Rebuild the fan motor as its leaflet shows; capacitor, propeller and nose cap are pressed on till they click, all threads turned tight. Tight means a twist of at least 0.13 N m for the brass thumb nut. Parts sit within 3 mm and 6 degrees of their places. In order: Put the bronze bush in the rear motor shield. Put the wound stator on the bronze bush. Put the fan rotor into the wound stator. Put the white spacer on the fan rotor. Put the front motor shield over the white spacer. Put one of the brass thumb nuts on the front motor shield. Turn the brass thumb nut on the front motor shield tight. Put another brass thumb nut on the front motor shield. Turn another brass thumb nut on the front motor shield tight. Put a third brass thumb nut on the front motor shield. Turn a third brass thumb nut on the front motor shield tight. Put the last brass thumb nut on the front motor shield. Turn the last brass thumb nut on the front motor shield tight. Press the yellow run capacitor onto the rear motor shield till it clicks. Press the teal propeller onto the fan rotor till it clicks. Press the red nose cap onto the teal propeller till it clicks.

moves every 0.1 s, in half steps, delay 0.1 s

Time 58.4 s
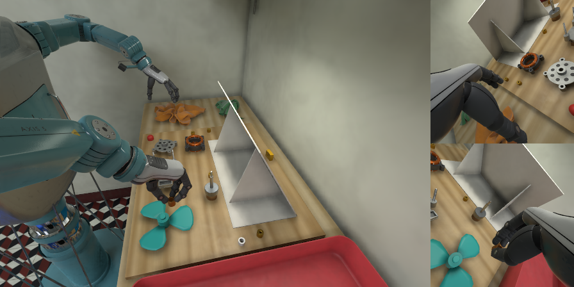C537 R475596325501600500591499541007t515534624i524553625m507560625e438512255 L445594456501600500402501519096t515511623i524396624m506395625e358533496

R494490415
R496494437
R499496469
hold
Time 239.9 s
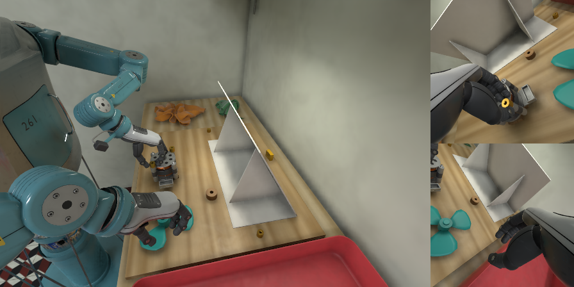C537 R476595305500600500582500557032t515523624i524570625m506570626e413537233 L453608370500600500409500459017t515470624i524439625m506438625e430555433

L500500500500504500500t500501500i500504500m500505500
Lt500502500i500505500m500505500
L500502500500502500500i500505500m500505500
L500502500500504500500t500495499i500501499m500501499
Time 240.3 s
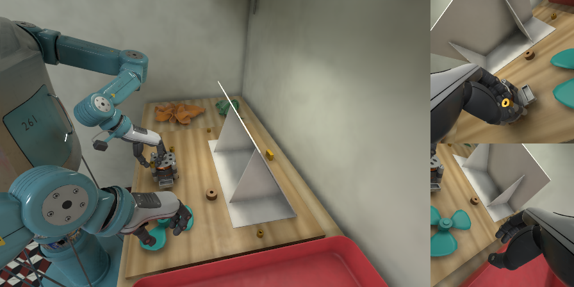C537 R476595305500600500582500557032t515523624i524570625m506570626e413537233 L453608370500600500408500460013t515471624i524443626m507443626e430554433

Lt501489497i499502498m500502498
L499500498500502500500t502485496i499504498m499504497
L500500500500510500500i499505498
L502500499500548500500i499506498
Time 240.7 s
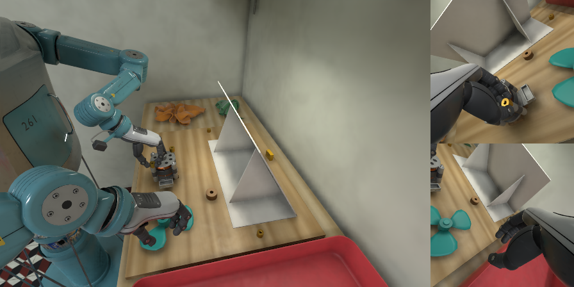C537 R476595305500600500582500557032t515523624i524570625m506570626e413537233 L453609370500600500407500463010t515468624i524443625m506443625e430554433

L503500500500586500500t501488497m500506498e491460574
L501500502500606500500m500505498
L501500502500612500500e477452589
L500500500498614501500
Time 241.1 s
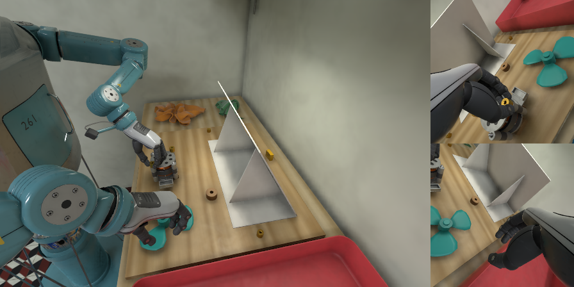C537 R476595305501600500582500557032t515523624i524570625m506570626e413537233 L453609370500600501403500525009t517467624i524444625m506444625e428548446

L500500500498608501500e484440549
L501500502498588501500t498489496
L500500500498566501500e503438500
L500500500498556501500
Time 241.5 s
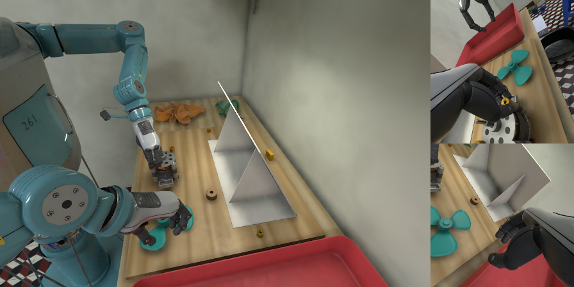C537 R476595305501600500582500557032t515523624i524570625m506570626e413537233 L452609370499600501443499582009t517467624i524443625m506444625e425536457

L503500500500554500500
L503500500499550498500
L504500499499548498500e500532503
L504500499500550500500e496570511
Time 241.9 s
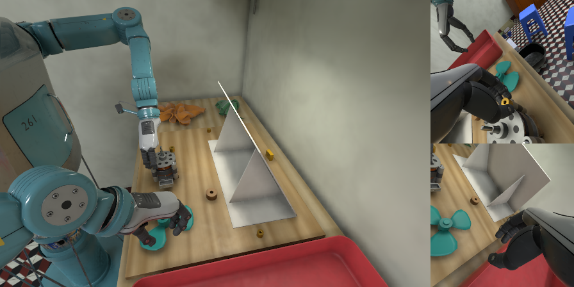C537 R476595304501600500582500557032t515523624i524570625m506570626e413537233 L453609370500600500478500597009t516467624i524443625m506444625e427526453

L503498500500550500500e495578507
L503500500500560500500t497489497e499576490
L503500500500582500500
L503500500500602500500
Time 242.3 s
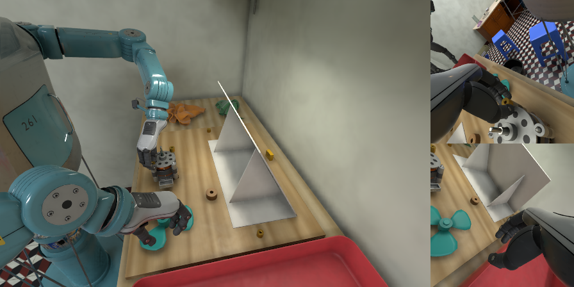C537 R476595305501600500582500557032t515523624i524570625m506570626e413537233 L453609370500600500520500598008t516467624i524443625m506444625e426541454

L503500500500610500500
L502500499500596500500
L502498499500554500500
hold
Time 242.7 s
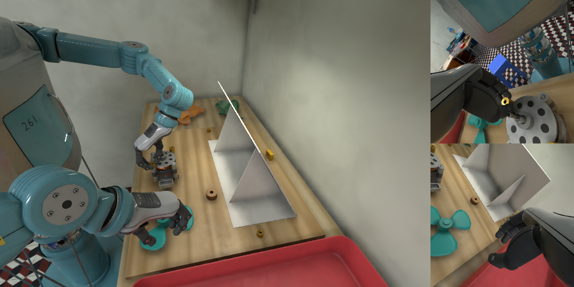C537 R476595305500600500582500557032t515523624i524570625m506570626e413537233 L453609370500600499580501560008t516466624i524443625m506444625e431548436

hold
hold
Lt498494498i499504499m500503499
L502500499502498499500t500499500i500501500m500501500
Lt500501500i500499500m500499500
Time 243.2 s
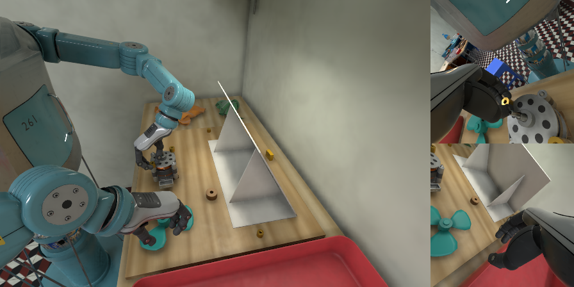C537 R476595305500600500582500557032t515523624i524570625m506570626e413537233 L453609370500600499580500560009t516467624i524442625m506443625e432548436

L502500499502490499500t500501500i500499500m500498500
L503500500503456500500t500502500i500498500m500497500e492494539
L501500502501422502500t500502500i500498500m500497500
L500500503500406500500t500503500i499498499m500497500e474486583
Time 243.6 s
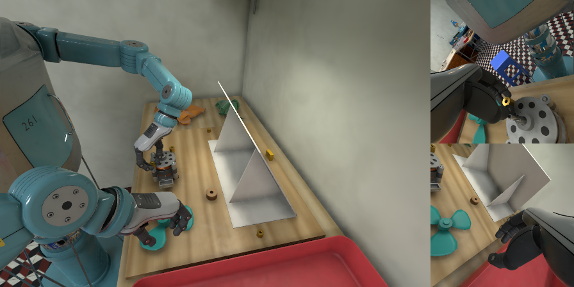C537 R476595304500600500582500557032t515523624i524570625m506570626e413537233 L453609370500600501565499576014t516469624i525439626m506441625e431547439

L500500503500404500500t500501500i499498499
L498500501498412501500i500497500m500497500
L500500500499420498500e488458537
L498500501499426498500i500498500m500498500
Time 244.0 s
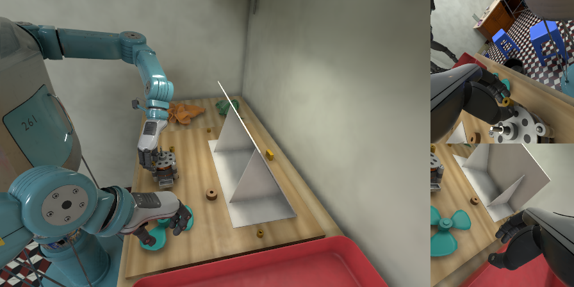C537 R476595305500600500582500557032t515523624i524570625m506570626e413537233 L453609370500600501504499600018t516470624i524437625m506438625e426543454

L498500501498430501500m500498500e493474517
L497500500498432501500t499500500
L500500500500428500500
L502500499500418500500
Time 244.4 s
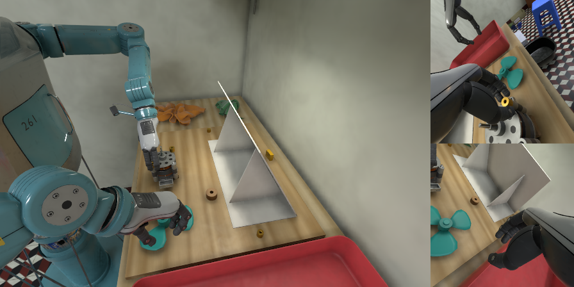C537 R476595305500600500582500557032t515523624i524570625m506570626e413537233 L453609370500600501454499589020t515470624i524436625m506436625e424538458

L502500499499408498500
L502498499499402498500
L503498500500400500500m501500500
L503500500502400499500e522542425
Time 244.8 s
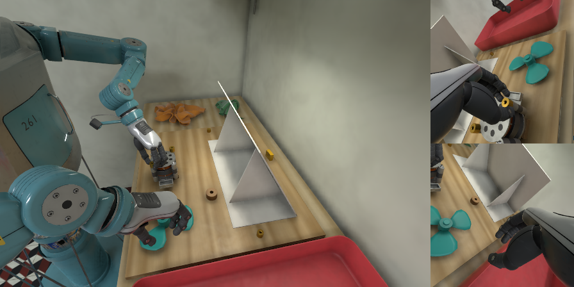C537 R476595305500600500582500557032t515523624i524570625m506570626e413537233 L453609370499600500409499541020t515470624i524436625m506435625e424549455

L500502500502400499500
L500500500502400499500e515538410
L500500500503416500500e513520420
L499500498503454500500t501500500
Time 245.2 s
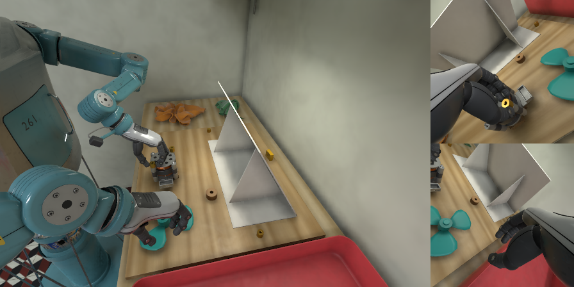C537 R476595305501600500582500557032t515523624i524570625m506570626e413537233 L453608370500600499405500470021t515471624i524436625m507435625e428558439

hold
hold
hold
Lt500496500i500503500m500504500
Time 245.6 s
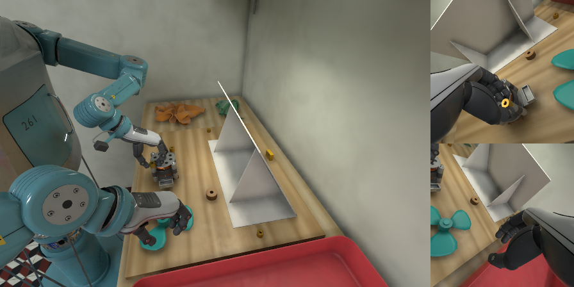C537 R476595305500600500582500557032t515523624i524570625m506570626e413537233 L453608370500600500409500458021t515471624i524436625m507435625e429559433

Li500504500m500505500
L501500502500502500500t500496500
L501500502500504500500t500501500i500504500m500505500
Li500504500m500505500
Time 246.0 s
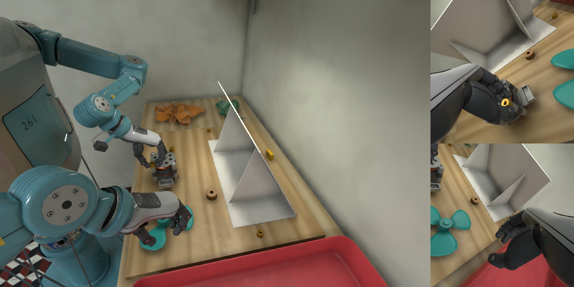C537 R476595305500600500582500557032t515523624i524570625m506570626e413537233 L453608370500600500408500460014t516469625i524440625m507440625e429558433

L500502500500502500500i500504500m500505500
L500502500500504500500i500504500m499500500
Li500504501
Li500504500
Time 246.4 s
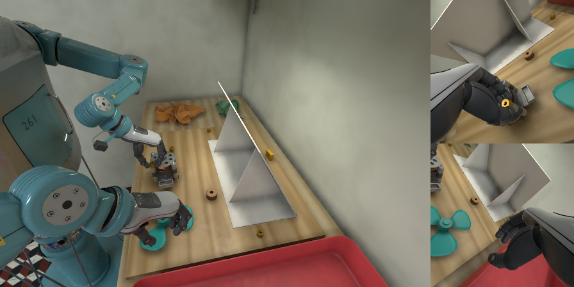C537 R476595305500600500582500557032t515523624i524570625m506570626e413537233 L453609370500600500408500462013t516471624i524444625m507442626e429558434

L498500501500510500500i500506500
L500500500500548500500t500495499i499502499m500503499
L500500500500588500500t500491498i498504498m500504498e493460578
L498500501500608500500t500490497m500505498
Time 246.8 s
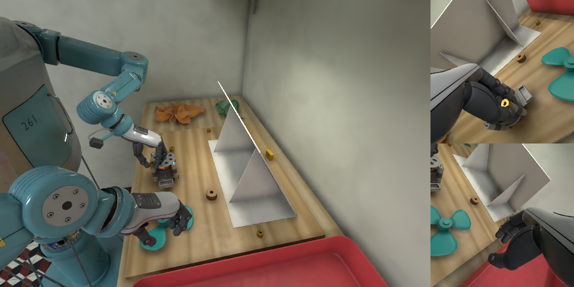C537 R476595304500600500582500557032t515523624i524570625m506570626e413537233 L453609370500600500401500485011t516470624i524446626m506443625e429557437

L500500503500612503500t500489497i499504497e478450591
L500498503498612501500t499489497i499506497m500504498
L500500503498608501500t498489497i498507497m500505498e484440554
L501498502499592498500t498489497e497430524
